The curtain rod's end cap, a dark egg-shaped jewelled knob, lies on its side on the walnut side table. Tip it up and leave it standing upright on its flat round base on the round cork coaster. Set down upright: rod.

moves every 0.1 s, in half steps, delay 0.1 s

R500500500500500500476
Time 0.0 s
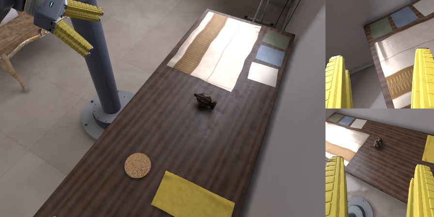C554 R453594386584555503490520403110e337611362 L603624574567557452432520429110e491616641

R514506504499502503500
R536514506499504505500
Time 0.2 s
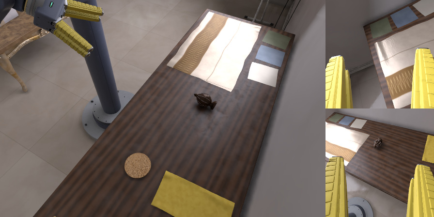C554 R453594386584555503490520403110e337611362 L603624574567557452432520429110e491616641

R565528512500506507500
R586540516499508510500
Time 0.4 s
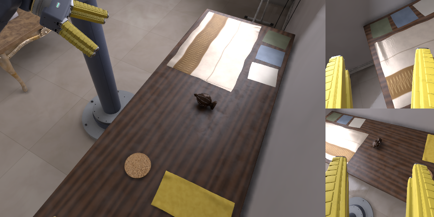C554 R458596387582557501488520403099e341612361 L603624574567557453433520429110e491616641

R598550521498508513500
R599554523498508513500
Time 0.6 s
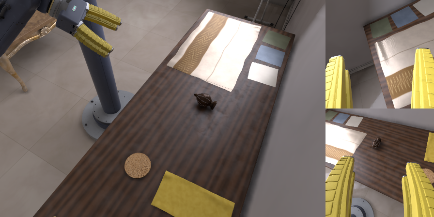C554 R467600389580560499484519403087e353614359 L603624574567557453433520429110e491616641

R597558522498510513500
R594560521498510513500
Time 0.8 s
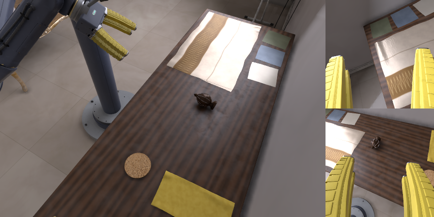C554 R477606391577563496481518403087e366615358 L603624574567557453433520429110e491616641

R594564521500508512500
R594566521499508510500e590500512
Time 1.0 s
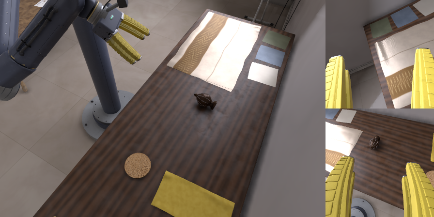C554 R487612393574567493477516404087e377617359 L603624574567557453433520429110e492616641

R591568521499508510500e579460495
R590568519497510511500e575432486
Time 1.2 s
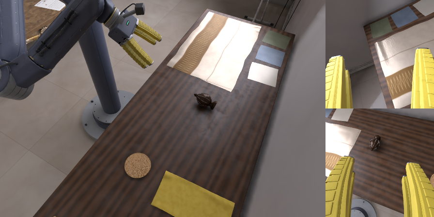C554 R497619396572569491474515405087e387618361 L603624574567557453433520429110e492616641

R586572516499510510500e578430491
R585574517499508510500e584444504
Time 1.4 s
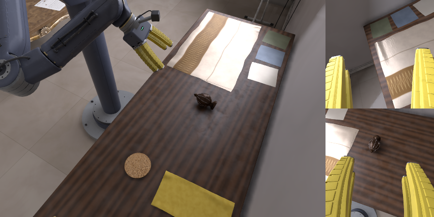C554 R506626398568572488470513405087e395611359 L603624574567557453433520429110e492616641

R584576516499508510500e585460515
R582578517500508512500e588478527
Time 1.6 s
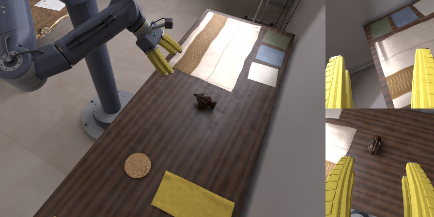C554 R515634400565574486467511406087e404605359 L603624574567557453433520429110e492616642

R579582516500510512500e587492537
R577586513498510513500e584506544
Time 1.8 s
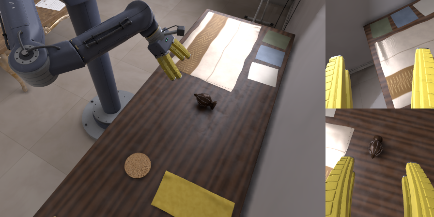C554 R523642401562577484464509407087e413603362 L603624574567557453433520429110e492616641

R573590510498510513500e581512550
R568592509498510513500e581500550
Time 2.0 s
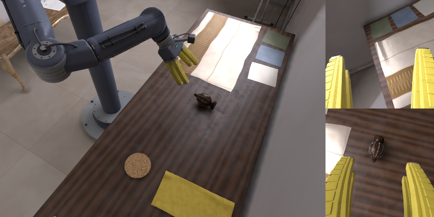C554 R531650402557580481460507409087e422603366 L603624574567557453433520429110e492616641

R557590506498510513500e577486548
R547584500497512511500e569482545
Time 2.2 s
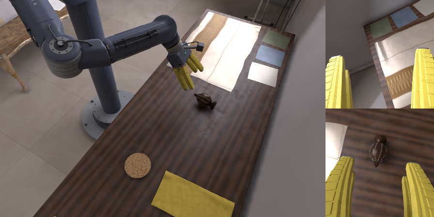C554 R538660403553582478457504410087e430603372 L603624574567557453433520429110e492616641

R533570497499510510500e555484537
R520550498500506507500e539484526
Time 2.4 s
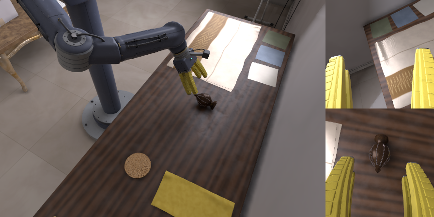C554 R542668403549584475453501412087e438601376 L603624574567557453433520429110e491616641

R510528497500504504500e520488514
Re508494505
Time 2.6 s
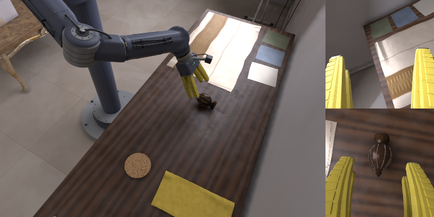C554 R544672403546585474451500413087e442600379 L603624574567557453433520429110e491616641

hold
R498500501
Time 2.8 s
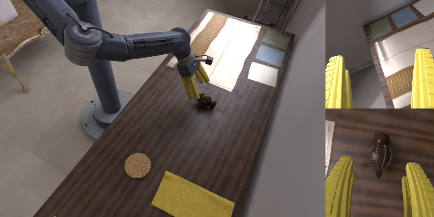C554 R544673403546585474451500413087e443599380 L603624574567557452433520429110e491616641

hold
R509516495
R522538487
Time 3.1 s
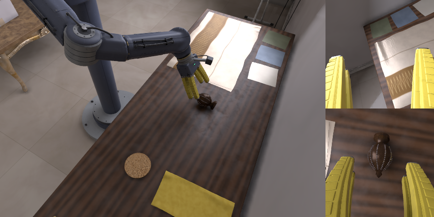C554 R544673403546585474451500413087e443599380 L603624574567557452433520429110e491616641

R533554481
R534556480499500498460
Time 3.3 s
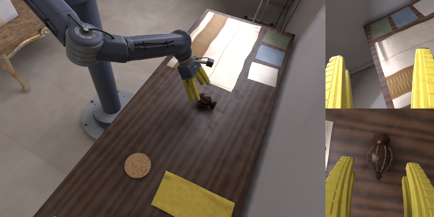C554 R546677401546585474451500413087e444601382 L603624574567557452433520429110e491616641

R528550484499500498460
R519538489499500498460
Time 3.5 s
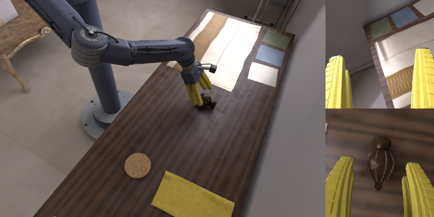C554 R550682399546585474451500413087e446605386 L603624574567557452433520429110e491616641

R512520493
R505508497
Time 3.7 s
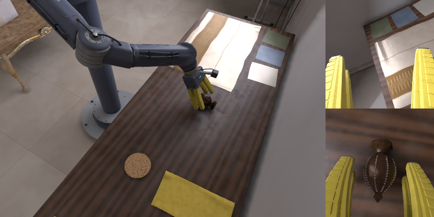C554 R552687398546585474451500413087e447608388 L603624574567557453433520429110e491616641

R502502499500498500460
R499500498500500500460
